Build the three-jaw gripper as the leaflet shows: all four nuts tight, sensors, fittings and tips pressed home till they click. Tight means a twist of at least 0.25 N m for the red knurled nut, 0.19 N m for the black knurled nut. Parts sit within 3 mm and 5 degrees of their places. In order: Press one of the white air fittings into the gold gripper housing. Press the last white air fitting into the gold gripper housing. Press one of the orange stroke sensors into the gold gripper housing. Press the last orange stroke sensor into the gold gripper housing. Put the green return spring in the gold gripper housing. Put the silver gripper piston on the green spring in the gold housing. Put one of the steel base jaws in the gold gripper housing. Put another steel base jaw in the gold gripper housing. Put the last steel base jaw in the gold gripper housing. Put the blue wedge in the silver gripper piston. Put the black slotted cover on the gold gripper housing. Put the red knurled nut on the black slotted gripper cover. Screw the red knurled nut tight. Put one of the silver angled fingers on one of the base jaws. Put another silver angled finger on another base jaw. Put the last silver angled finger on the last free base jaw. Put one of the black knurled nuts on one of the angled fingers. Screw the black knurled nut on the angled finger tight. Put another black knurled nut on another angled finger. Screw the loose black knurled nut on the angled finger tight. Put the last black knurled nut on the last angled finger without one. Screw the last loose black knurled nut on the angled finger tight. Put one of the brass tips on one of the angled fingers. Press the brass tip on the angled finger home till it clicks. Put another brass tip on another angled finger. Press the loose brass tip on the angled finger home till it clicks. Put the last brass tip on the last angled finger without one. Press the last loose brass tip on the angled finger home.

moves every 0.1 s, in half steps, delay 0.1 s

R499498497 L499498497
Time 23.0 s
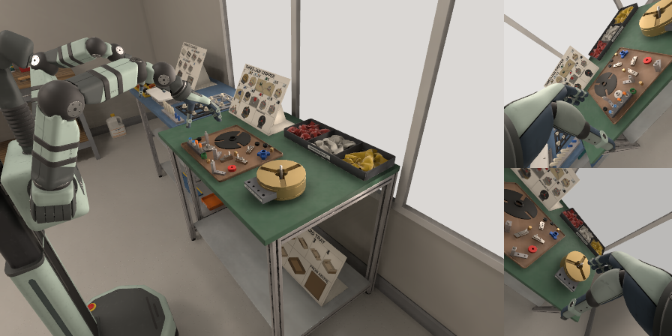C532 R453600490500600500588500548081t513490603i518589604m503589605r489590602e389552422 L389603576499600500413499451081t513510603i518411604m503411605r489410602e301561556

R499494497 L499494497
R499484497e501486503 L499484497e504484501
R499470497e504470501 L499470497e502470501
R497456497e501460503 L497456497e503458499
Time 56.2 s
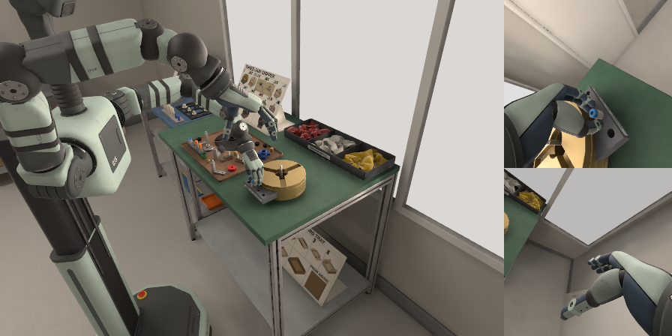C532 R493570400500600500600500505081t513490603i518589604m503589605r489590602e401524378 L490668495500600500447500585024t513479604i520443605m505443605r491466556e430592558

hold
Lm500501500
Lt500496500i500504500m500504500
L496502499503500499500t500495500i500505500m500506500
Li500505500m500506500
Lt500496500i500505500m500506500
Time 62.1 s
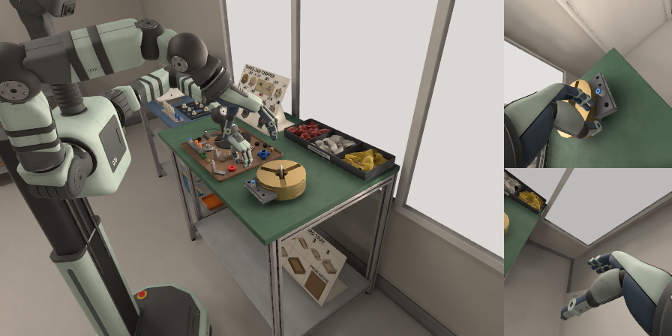C532 R493570400500600500600500505081t513490603i518589604m503589605r489590602e401524378 L478656512500600501421500561028t513481604i520440605m506440605r491466555e414586572

L444494580500454500500e420510539
L444494580500452500500
L444496580500452500500
L444496580500454500500
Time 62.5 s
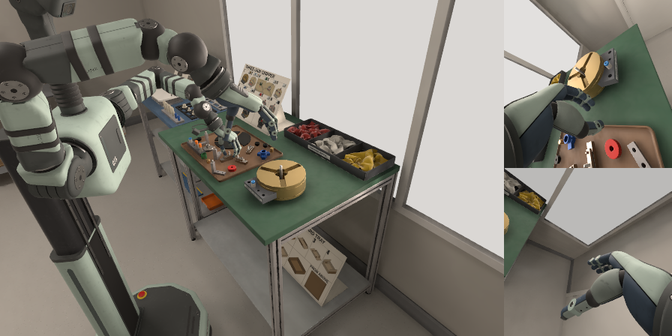C532 R493570401500600500600500505081t513490603i518589604m503589605r489590602e402525378 L466655530500600499405500530028t513481604i520440605m506440605r491466555e395588581

L444496580500454500500
L444498578500452500500
L444500580501452503500
L444500580501452503500
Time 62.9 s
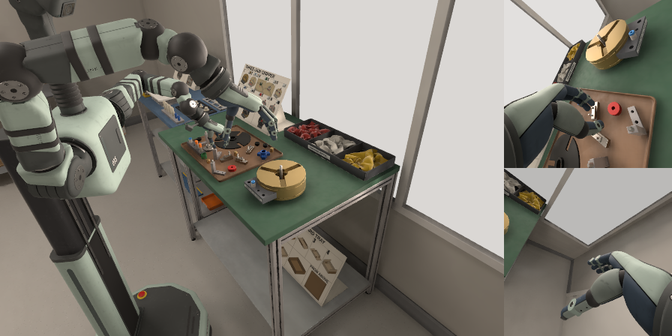C532 R493570401500600500600500505081t513490603i518589604m503589605r489590602e402525378 L453655547501600499400500494028t513481604i520440605m506440605r491466555e376591584

L444500578500454500500
L444502578500454500500
L442502578500452500500e442506489
L444504578502452501500
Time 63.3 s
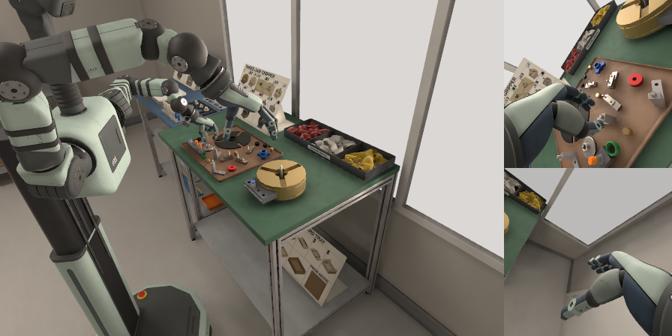C532 R493570401500600500600500505081t513490603i518589604m503589605r489590602e402525378 L441655565501600499409500459028t513481604i520440605m506440605r491466555e360595583

L444506580502452501500
L444506580500454500500
L442506580500452500500
L442506578500452500500
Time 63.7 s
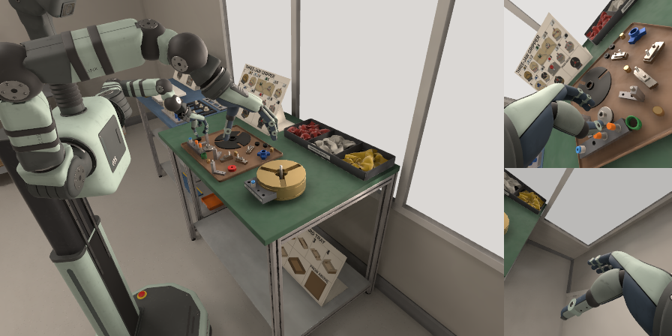C532 R493570401500600500600500505081t513490603i518589604m503589605r489590602e402525378 L429657583501600499429500430028t513481604i520440605m506440605r491466555e349597579

L444508578500454500500
L448508573500456500500e485490493
L453514566500460500500e491478497
L461522552502468501500
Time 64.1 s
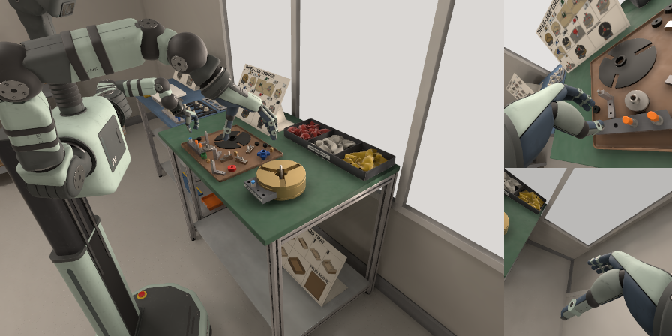C532 R493570401500600500600500505081t513490603i518589604m503589605r489590602e402525378 L417659599501600499457500410028t513481604i520440605m506440605r491466555e343596577

L473532537502478501500
L486542516500488500500
L494540504
L498526499
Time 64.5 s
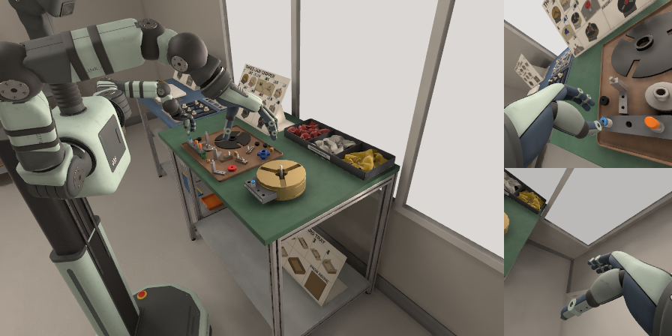C532 R493570401500600500600500505081t513490603i518589604m503589605r489590602e402525378 L412667606500600499471499404028t513481604i520440605m506440605r491466555e342595577

L499512497
hold
L499500497
hold
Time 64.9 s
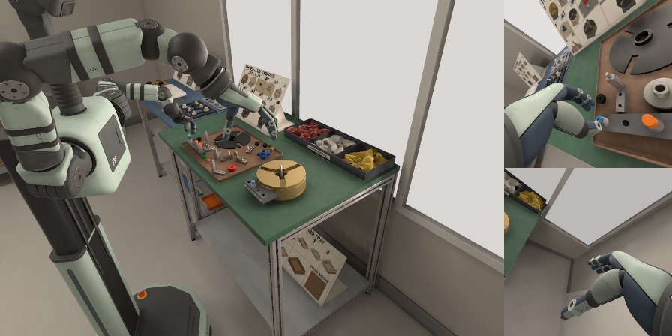C532 R493570401500600500600500505081t513490603i518589604m503589605r489590602e402525378 L412670606500600499471500404028t513481604i520440605m506440605r491466555e343595577

L499498497
hold
hold
L499498496
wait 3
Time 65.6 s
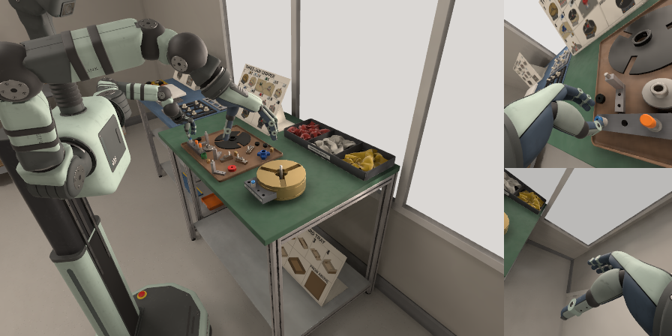C532 R493570401500600500600500505081t513490603i518589604m503589605r489590602e402525378 L413670606500600499471500404028t513481604i520440605m506440605r491466555e343595577

L492502497
L489508496501500503500
L489516496
L491520497
L494516498500498500500
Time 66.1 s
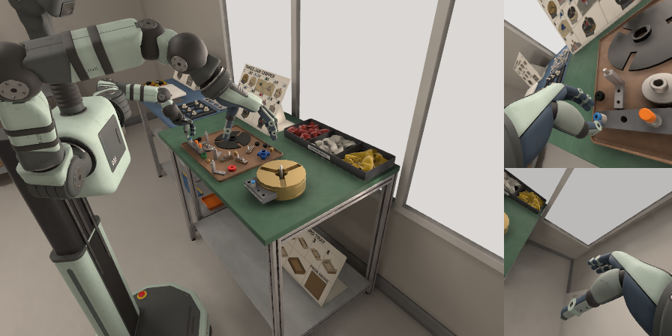C532 R493570401500600500600500505081t513490603i518589604m503589605r489590602e402525378 L411672606499600500470500404028t513481604i520440605m506440605r491466555e343595577

L496512499
L499506497
hold
hold
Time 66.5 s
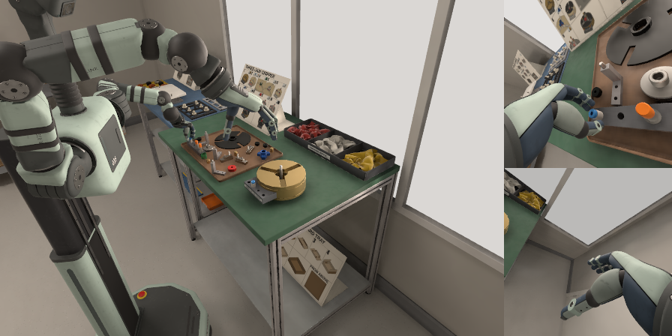C532 R493570401500600500600500505081t513490603i518589604m503589605r489590602e402525378 L410675606499600500471499404028t513481604i520440605m506440605r491466555e343595577

hold
Lt500497500i500503500m500503500
Lt500496500i500505500m500504500
Lm500504500
Lt500496500i500505500m500504500
Lt500497500i500505500m500504500
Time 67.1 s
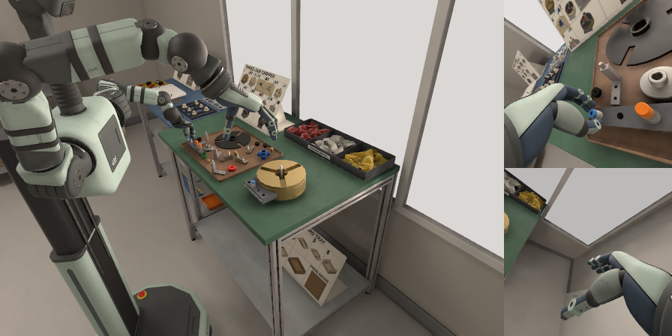C532 R493570401500600500600500505081t513490603i518589604m503589605r489590602e402525378 L410675606499600500471499404021t513478604i520445605m505444605r491466555e343595577

Lt500497500i500505500m500504500
Lt500497500i500505500m500505500
Lt500497500i500505500m500505500
Lt500496500i500505500m500505500
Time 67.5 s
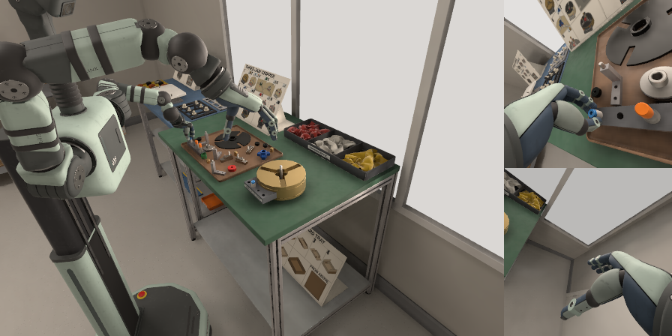C532 R493570401500600500600500505081t513490603i518589604m503589605r489590602e402525378 L410675606499600500471499404013t513475604i520450605m505448605r491466555e343595577

Lt500501500i500500499m500505500
Lt500496499i499502499m500501499
Lt501490497i499505498m499502498r500500499
Lt501486495i499507498m499503497r500500497
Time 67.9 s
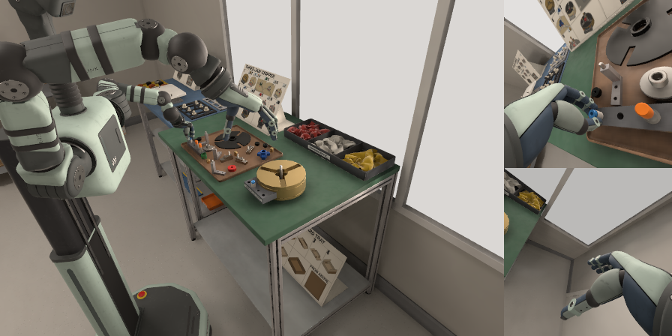C532 R493570401500600500600500505081t513490603i518589604m503589605r489590602e402525378 L410675606499600500471500404011t513476605i520451605m506452606r491466555e343595577

Lt501489497i499505498m500503498
Li499506498m500504498
Lr500500498
L498496499r500500498
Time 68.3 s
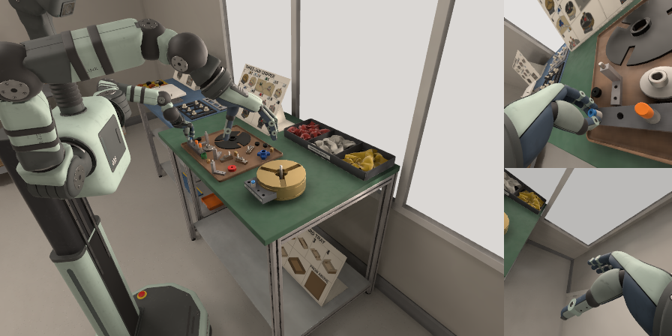C532 R493570401500600500600500505081t513490603i518589604m503589605r489590602e402525378 L410675606499600500471499404009t512473604i520451605m505451605r492466552e343595577

L498492499r500500498
L499488497t501490497i498507498r500500498
L499484497m500505498r500499498
L499480497t502489497r500499498
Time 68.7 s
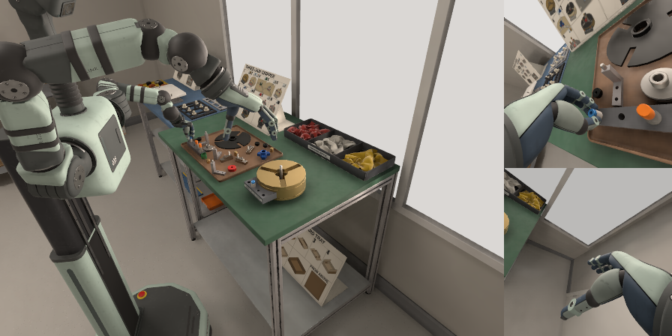C532 R493570401500600500600500505081t513490603i518589604m503589605r489590602e402525378 L411674606499600500471499404009t512473604i521452605m505451605r492466550e343595577

L497478497r500499498
L499474497
L498466499t502488496r500499499
L498456499i498508497r500499499
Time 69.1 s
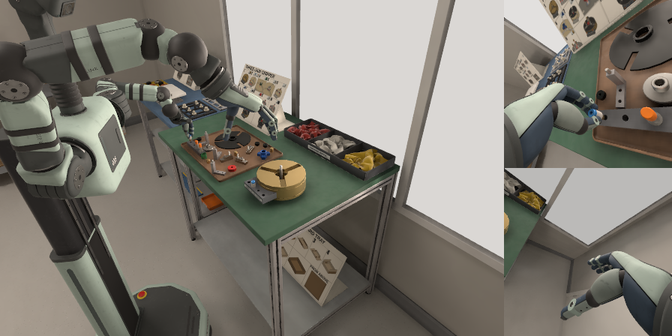C532 R493570401500600500600500505081t513490603i518589604m503589605r489590602e402525378 L411669606499600500471500404009t513473604i520452606m505451605r491465548e342595577

L501442492500502500500
L509428480500508500500t501487496e504472506
L526436460500518500500m499505498e518452510
L546462431501532503500e532466513
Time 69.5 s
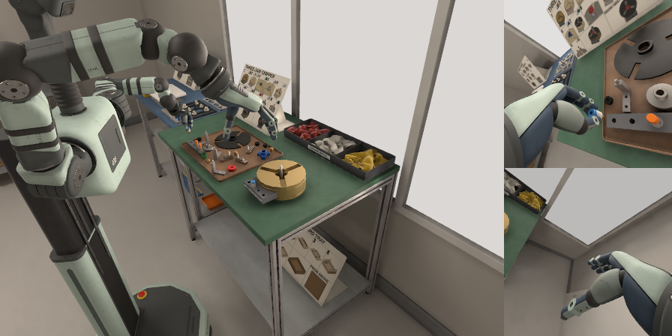C532 R493570401500600500600500505081t513490603i518589604m503589605r489590602e402524378 L412657604500600500469500405009t513473604i520452606m505451605r491464547e342592577

Re502500501 L560482410499540502500e539488515
L563488407500542500500
L561490406500544500500
L563488407500544500500
